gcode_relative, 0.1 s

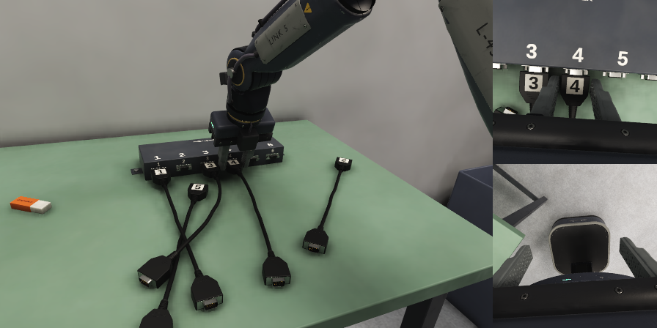R 445 5 222, 0 0 -100, 0 -100 0, 110. L 407 669 30, 27 26 -93, 70 -71 1, 39. Camera -190 401 346, 83 34 -44, 40 -92 5

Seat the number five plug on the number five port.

T1 G91 G1 X0.4 Y0.4 Z-0.1
T2 G91 G1 X-0.2 Y-0.2 Z4.0 A0.0 B0.0 C0.0 S47.7
